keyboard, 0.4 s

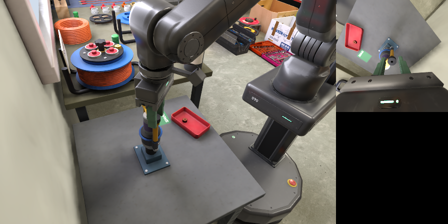R -14 356 359, 0 100 0, -33 0 -94, 36. Base. Camera 1265, 3 69 73, 100 -4 0

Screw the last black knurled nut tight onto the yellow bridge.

> a1 r1 w1 q12
